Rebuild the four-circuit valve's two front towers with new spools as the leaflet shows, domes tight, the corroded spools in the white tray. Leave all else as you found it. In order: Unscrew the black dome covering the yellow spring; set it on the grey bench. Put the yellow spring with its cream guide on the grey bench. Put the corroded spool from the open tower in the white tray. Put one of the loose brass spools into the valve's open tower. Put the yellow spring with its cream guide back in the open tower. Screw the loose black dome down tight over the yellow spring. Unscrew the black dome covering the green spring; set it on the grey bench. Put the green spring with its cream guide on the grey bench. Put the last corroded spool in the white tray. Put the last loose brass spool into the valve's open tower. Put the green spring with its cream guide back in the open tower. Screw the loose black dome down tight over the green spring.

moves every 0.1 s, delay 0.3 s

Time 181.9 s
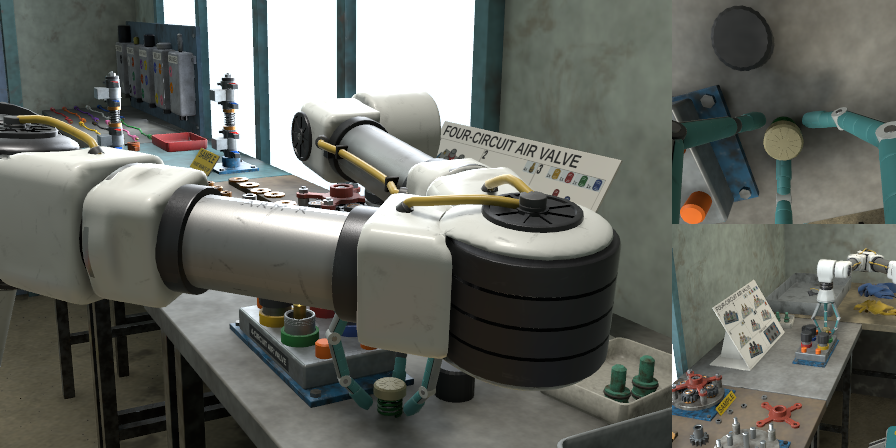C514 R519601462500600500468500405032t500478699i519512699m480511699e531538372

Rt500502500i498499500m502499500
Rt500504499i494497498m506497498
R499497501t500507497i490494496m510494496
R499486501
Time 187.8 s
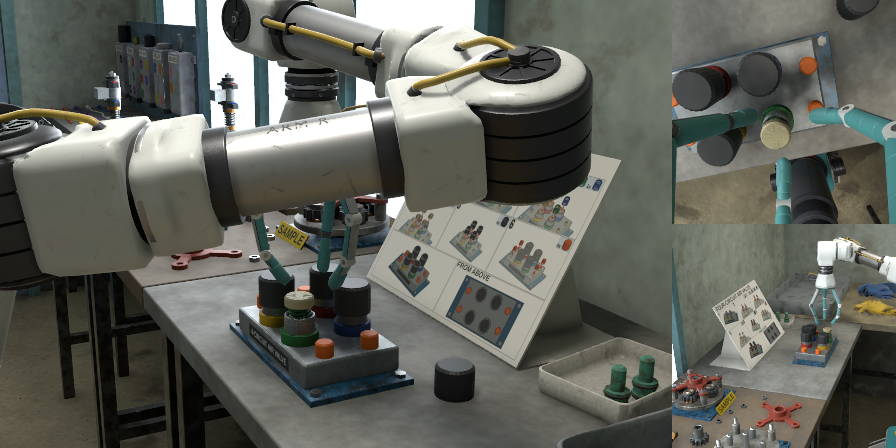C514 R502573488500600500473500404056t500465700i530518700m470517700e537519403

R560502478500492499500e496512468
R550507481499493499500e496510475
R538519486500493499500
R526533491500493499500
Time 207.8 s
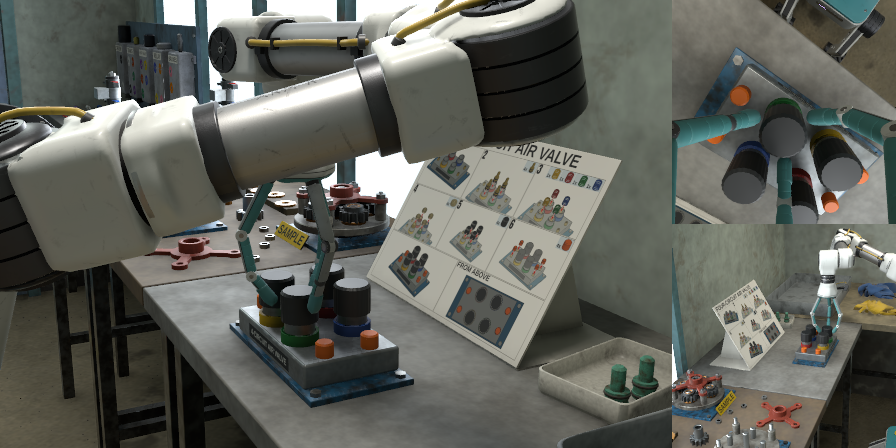C514 R494582491500600500431500573051t500468699i528516699m472516699e535509409

R498499500500432500500
R498499500500432500500
R499499500500431499500
R499499500500431499500e502514501
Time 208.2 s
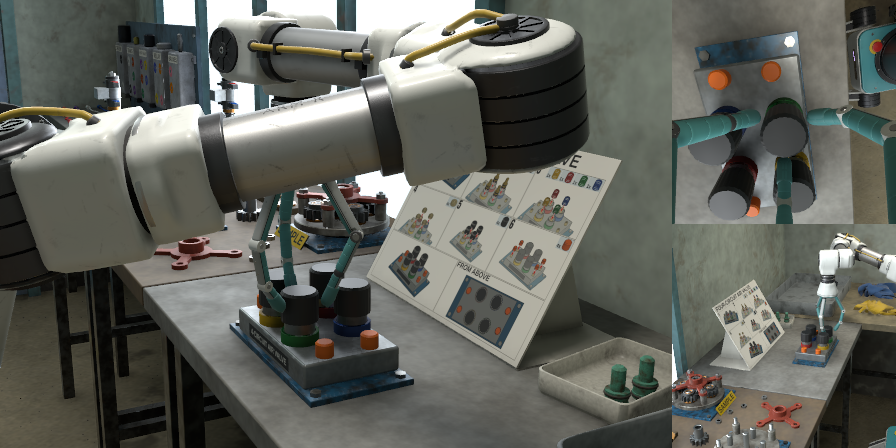C514 R494582491500600500400500502051t500468699i528516699m472516699e536514410

R499499501500431499500
R498499501500431500500
R498499501500431500500
R499499500500432500500e501515502
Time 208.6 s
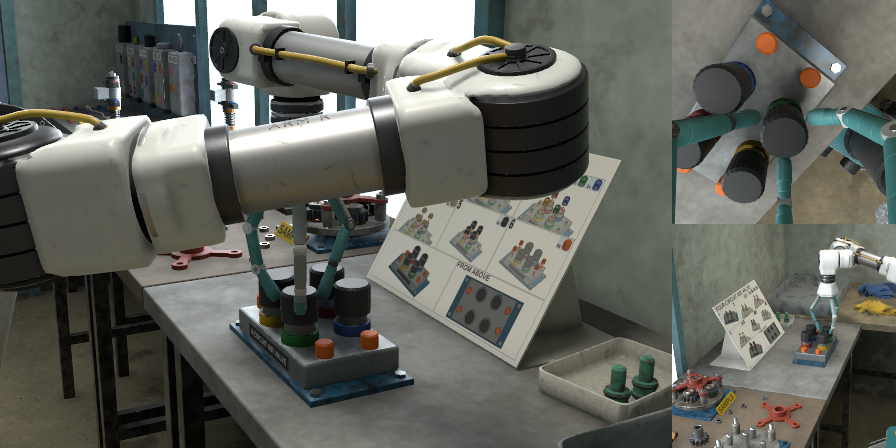C514 R494582491500600500429500430051t500468699i528516699m472516699e537519411

R499499500500432500500
R498499500500432500500
R499499500500435500500e501513500
R499499501500453499500
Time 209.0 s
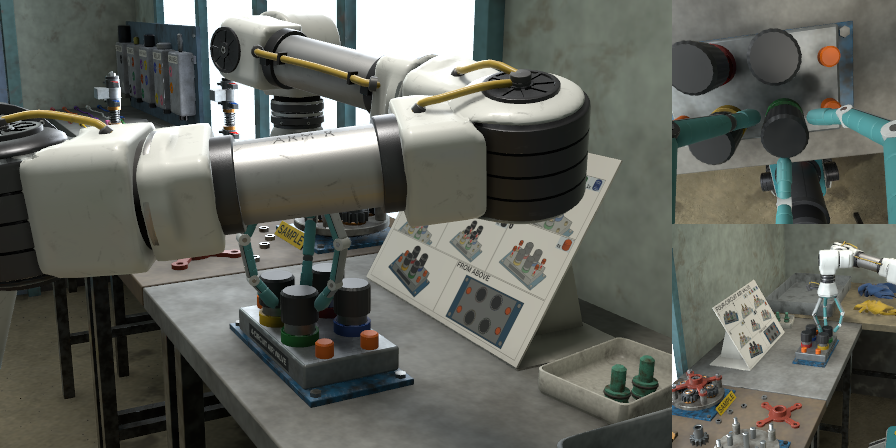C514 R494582491500600500500500400051t500468699i528516699m472516699e538524412

R499499500
hold
R498499500500497500500
hold
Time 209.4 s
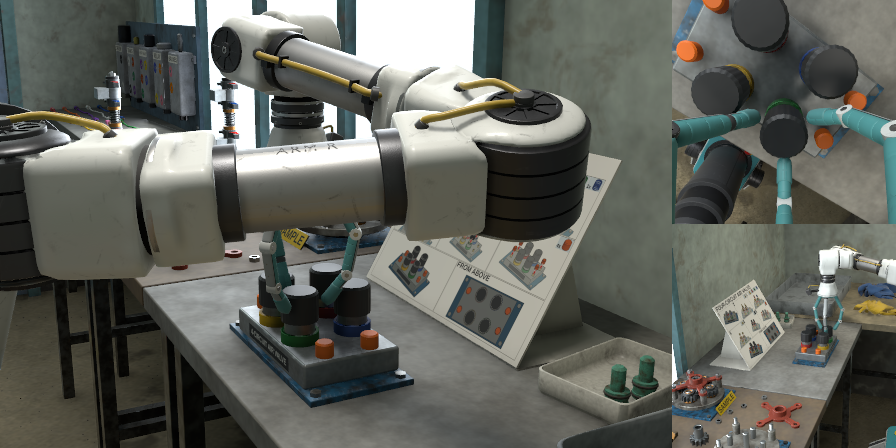C514 R494582491500600500554500416051t500468699i528516699m472516699e538527413

hold
R499499501
R499499501500501500500t500504500i496498500m504497500
R499499501500502500500
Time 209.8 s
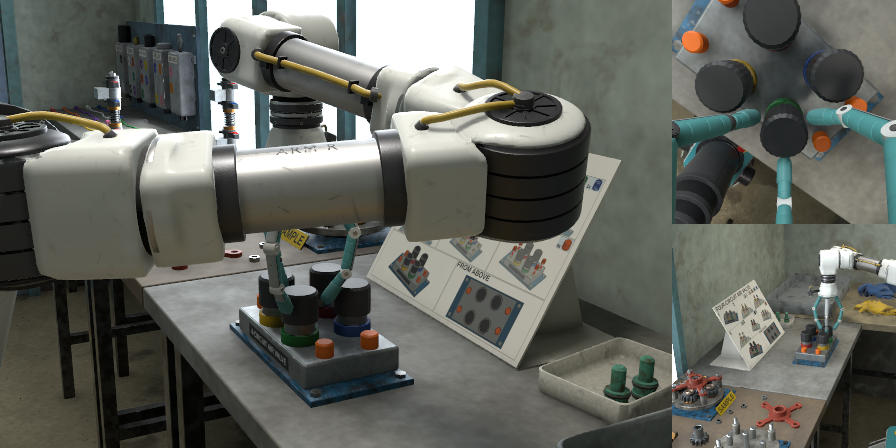C514 R494582490500600500558500419051t500468699i528516699m472516699e538527413

R499499500500503500500t500504500
R499499500500504500500t500504500i497498500m503498500
R499499500500516500500t500505499i493496498m508496498
R498499501500536500500t500515496i480489494m520488494
R498499501500553500500t500524491i468483487m531481487e499490495
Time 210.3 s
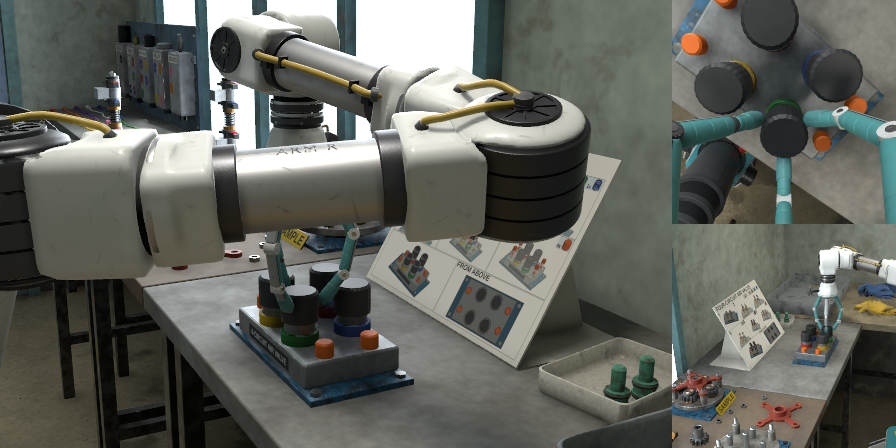C514 R494582491500600500556500417043t500472699i524514699m475514699e538527413

R498499501500563500500t500525491i466482486m532479486
R499499500500566500500t500524492m532478486
R499499500500567500500m531478486
R498499500500567500500i466483486e498486494
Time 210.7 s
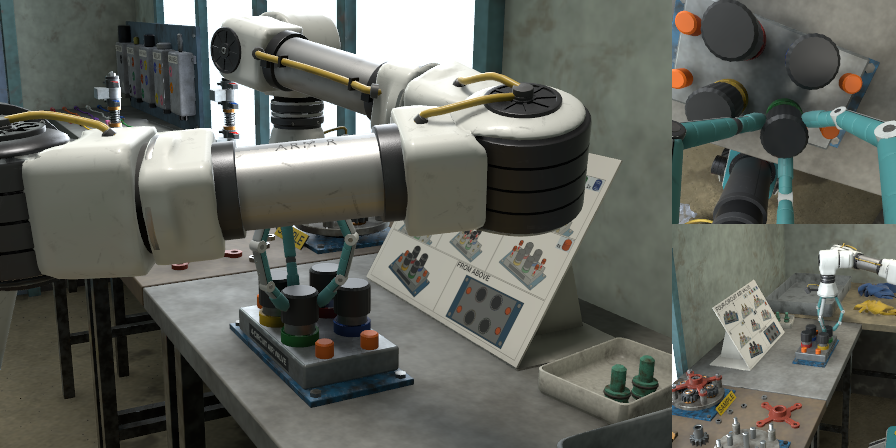C514 R494582491500600500509500400038t500475698i523512699m478515699e538524412

R498499500500568500500m531478486
R498499500500568500500
R498499501500568500500
R498499501500568500500e498486495
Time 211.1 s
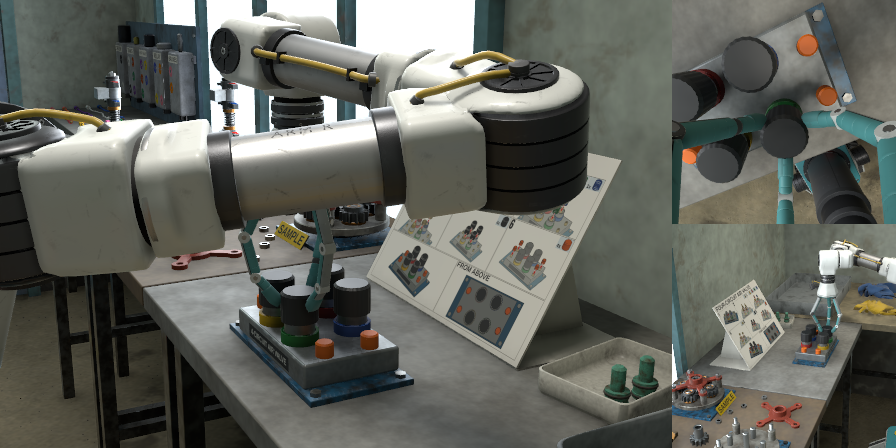C514 R494582491500600500436500423038t500475698i522512698m478514699e537520411

R498498501500568500500
R498498501500568500500i466484486m530477486
R498499501500567500500
R498499501500567500500e496486496
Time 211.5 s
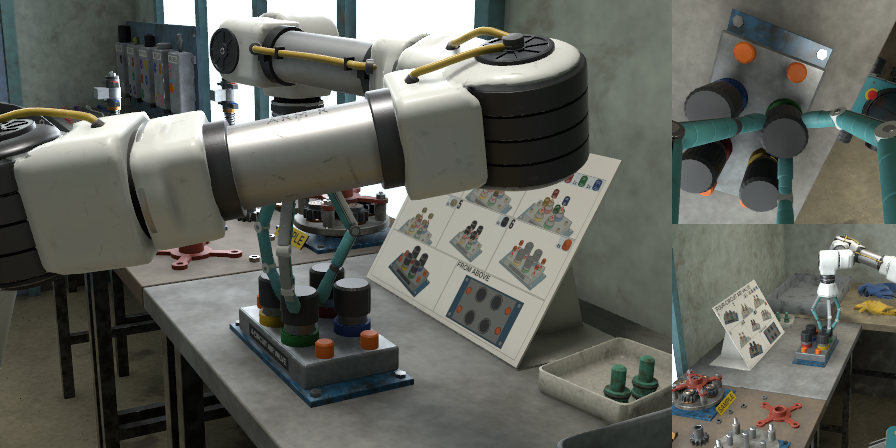C514 R494582490500600500400500491038t500475698i522512698m478514699e536515410

R499499501500568499500
R499498501500568500500
R499499501500568500500e496486495
R499499501500568500500
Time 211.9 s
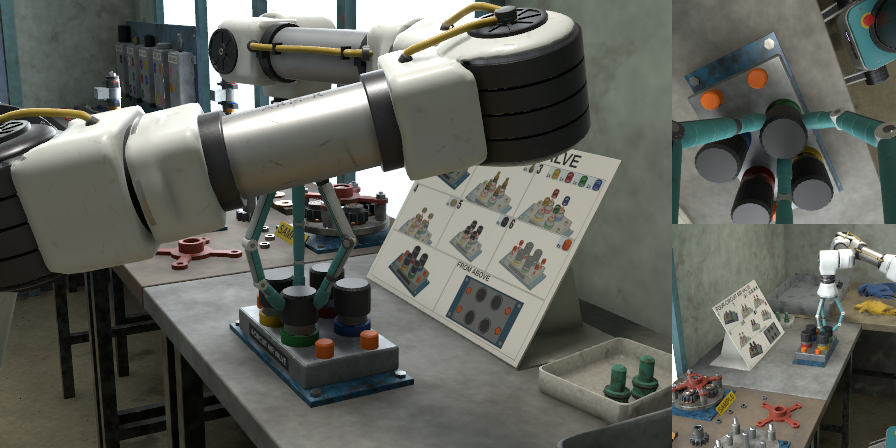C514 R494582490500600500423500564038t500475698i522512698m478513699e535510410

R499498501500568500500
R499499501500567500500e495486496
R499499501500567500500i467485487
R499499500500568500500
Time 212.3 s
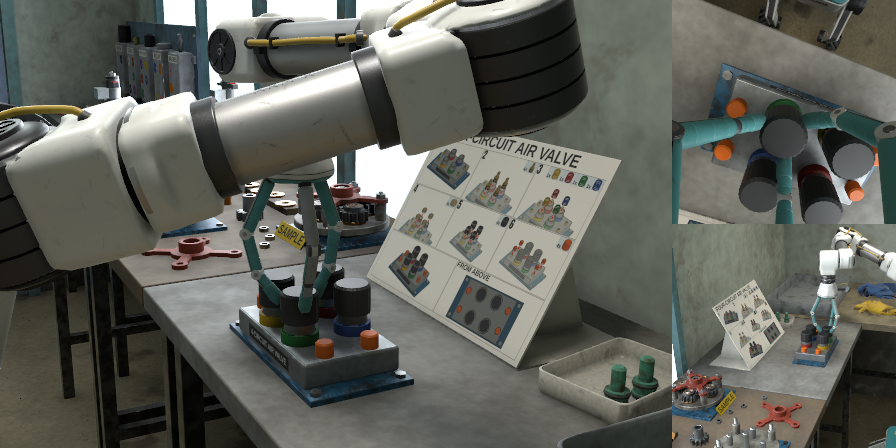C514 R494582491500600500491500600038t500474698i522512698m477513699e534505409

R499499500500568500500e494485495
R499498500500568500500
R499498500500567500500
R499498500500567500500e493484496
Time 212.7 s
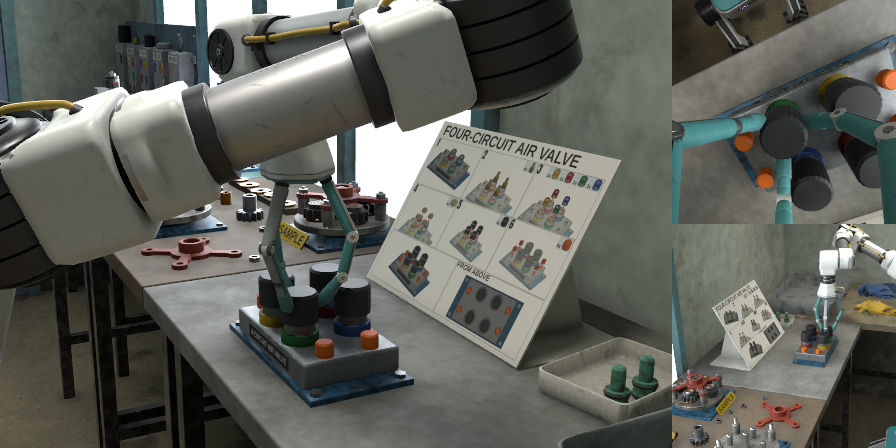C514 R494582491500600500564500577038t500475698i521513698m477513699e532500408

R499499500500568500500
R499499500500556500500
R499498501500536500500i465487487m529474486
R499498501i462491486m527472486
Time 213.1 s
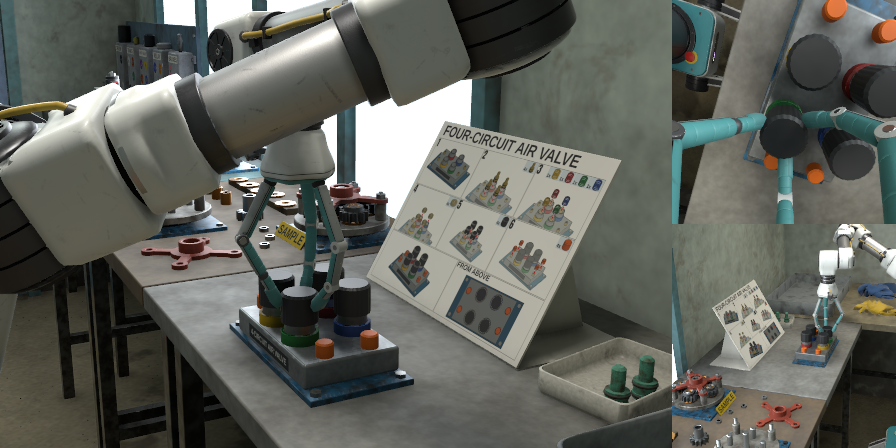C514 R494582491500600500600500510038t500475698i523511698m479515699e529494408

Ri461493486m525470486
Ri461494486m525469486
hold
Ri460495486m525469486
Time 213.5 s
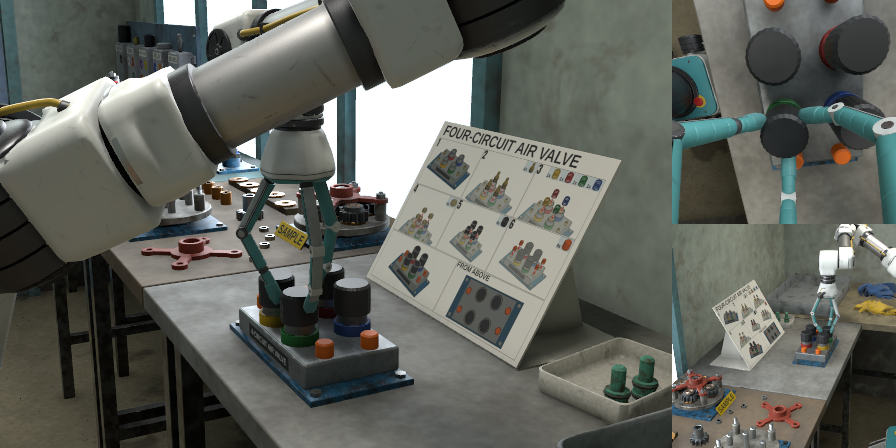C514 R494582490500600500598500480038t500475698i524508698m480517698e528492408

hold
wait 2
Rt500523493i460496486m527470486
hold
hold
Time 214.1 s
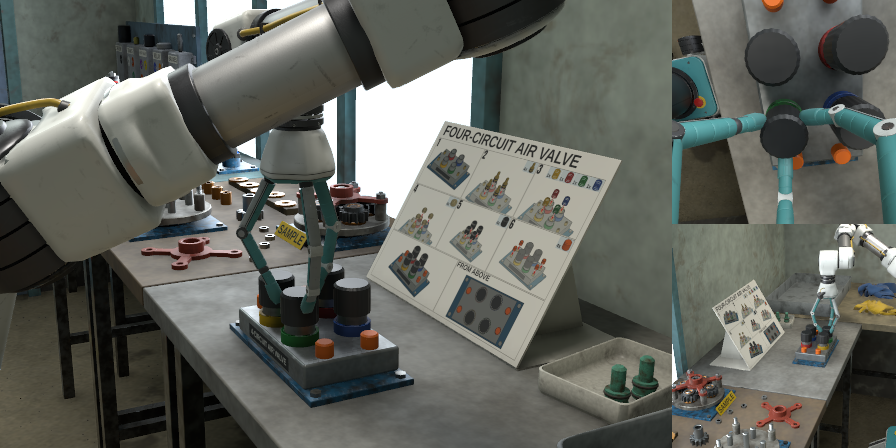C514 R494582491500600500598500480038t500475698i523509698m478514699e529492408

R499498500500506500500t500531489i451491479m537465478
R499498500500510500500t500533488i448490478m539464477
R499498500500512500500i448490477m539463476
R499498500500513499500i447491477m539463476
hold
R499498499500507500500i447494477m539462476
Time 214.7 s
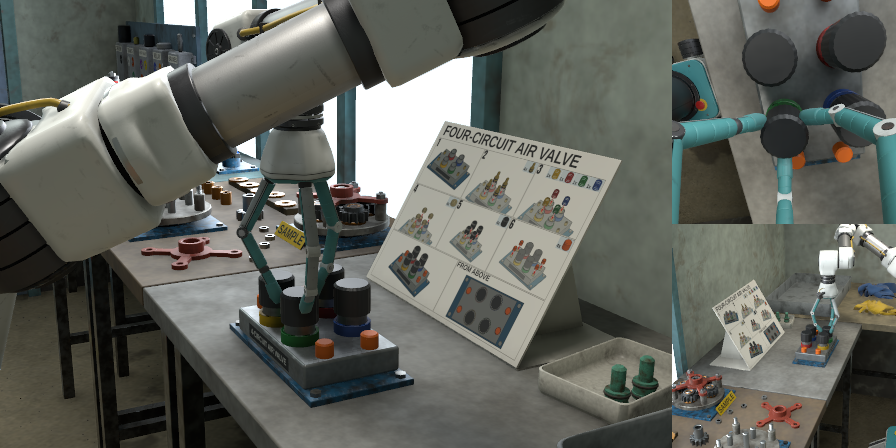C514 R494582491500600500596500474038t500475698i524509698m479514698e528491408

R499498499500504500500e499498497
Rt501532488i447496477m538460476e499498497
hold
Rt501532489i446497478m537459476
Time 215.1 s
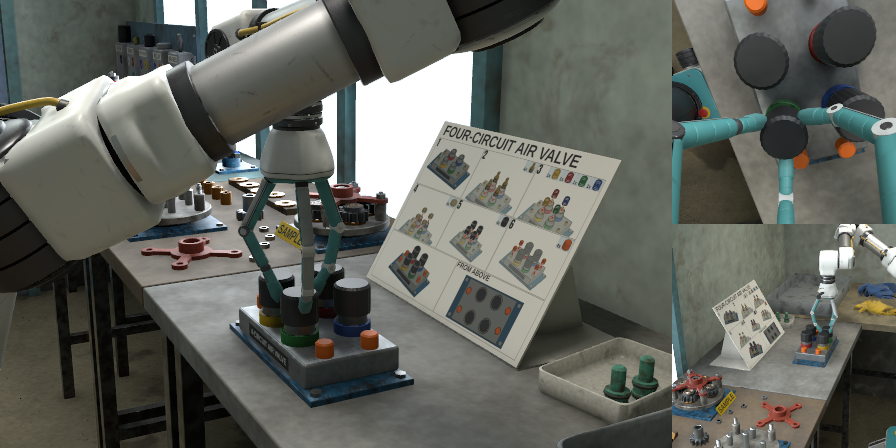C514 R494582491500600500594500467037t500476697i523507698m478515699e528491408

Rt500516495i471496491m522481491
Rt500499500i500500501m501500500
Ri501501500m499500500
Rt500499500i501502500m498500500
Rt500499500i500503499m498500500
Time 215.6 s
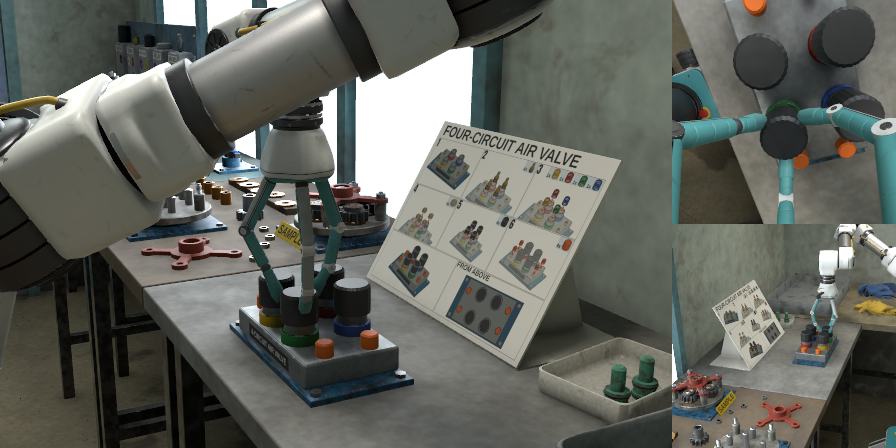C514 R494582491500600500594500466039t500475697i524507699m478516699e528490408

Rt500499500i500502500m498501500
Rt500494500i504507500m495502500
Rt500492501i505509500m495501500
Ri504507501m496500501
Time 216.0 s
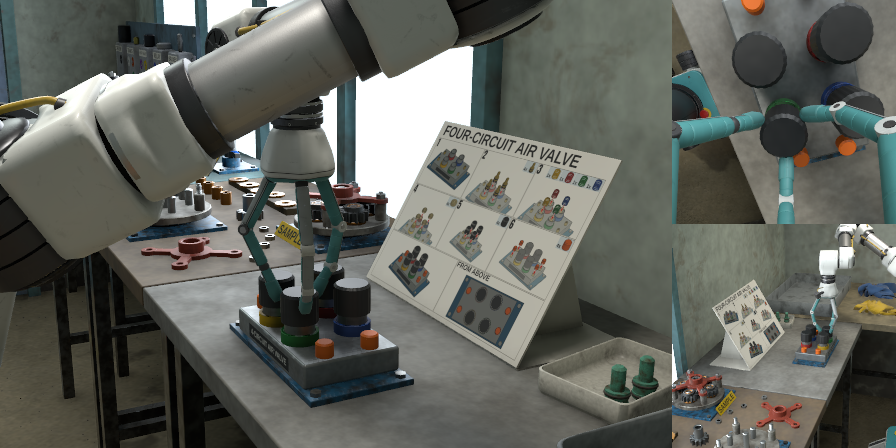C514 R494582490500600500594500465044t500472698i527509699m476517699e528490408

Rt500498501
R498492501t500501501i500500501
R498480501i499500500m499500500
R499466499
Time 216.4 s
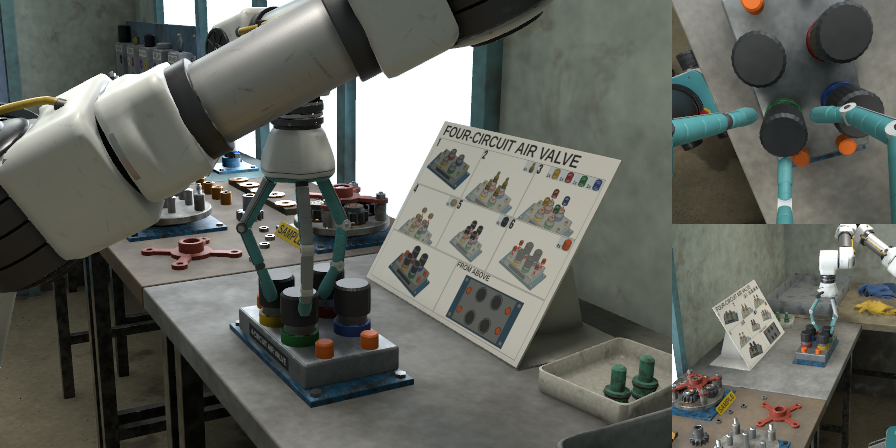C514 R494582490500600500594500465058t500464699i531518699m470518700e528490408

R499455495
R499450488
R499450479e488485471
R499456474e488487466
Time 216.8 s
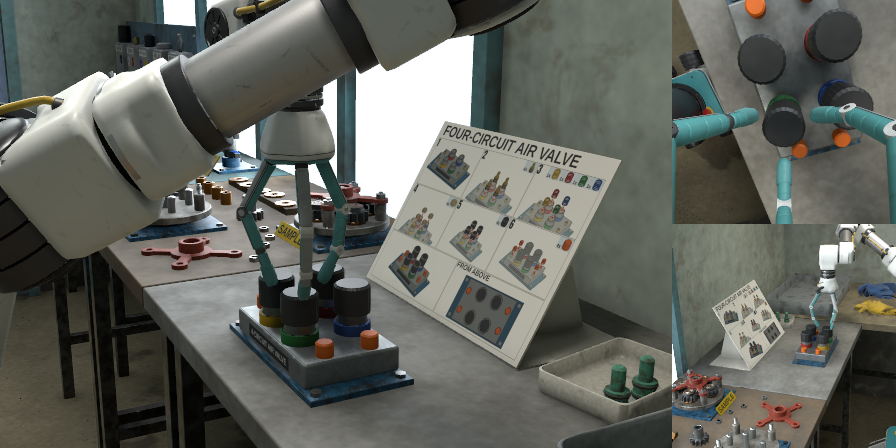C514 R494573490500600500594500465057t500465700i531517700m470518700e526486405

R500463474
R499474480
R499485489
hold
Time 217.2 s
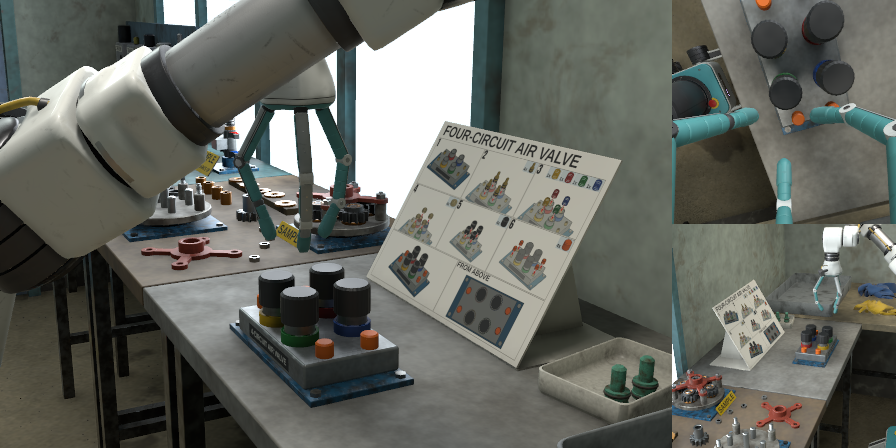C514 R494558482500600501594500465057t500465700i531517700m470518700e521481395

hold
hold
hold
hold
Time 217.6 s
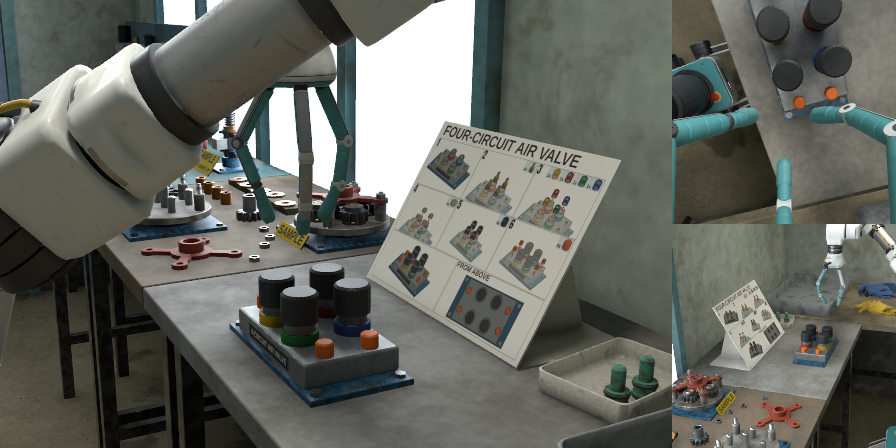C514 R494554479500600500594500465057t500465700i531518700m470518700e520481392

hold
hold
hold
hold
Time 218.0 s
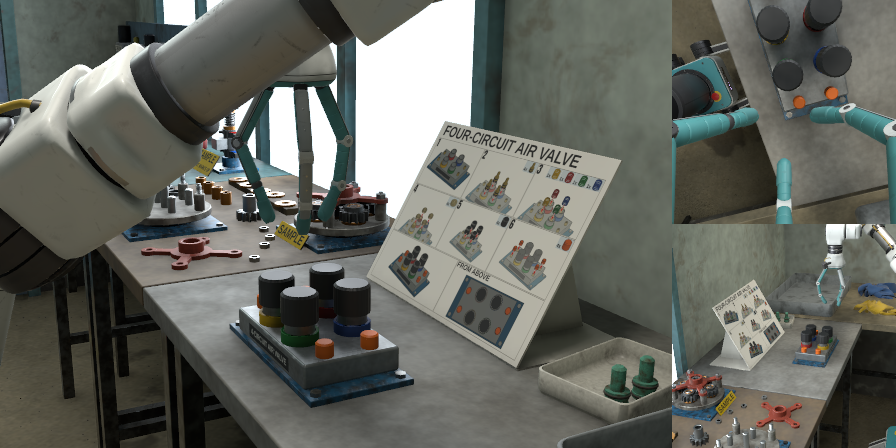C514 R494554479500600500594500465057t500465700i531518700m470518700e520481392

hold
hold
hold
hold
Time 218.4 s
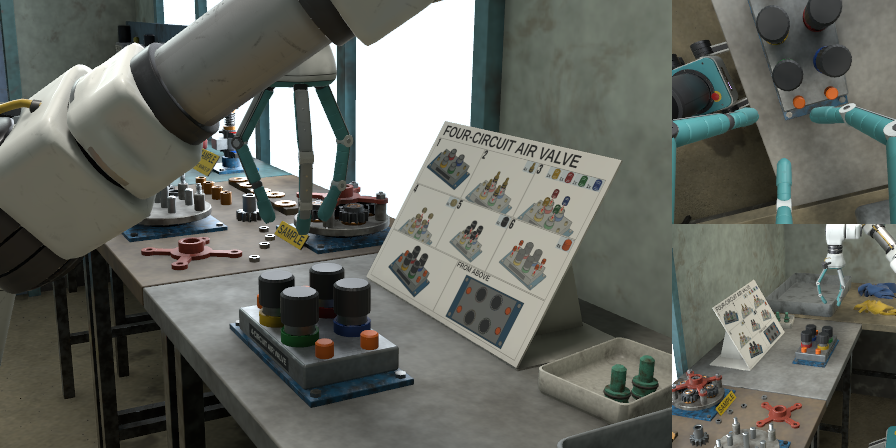C514 R494554479500600500594500465057t500465700i531518700m470518700e520481392

done
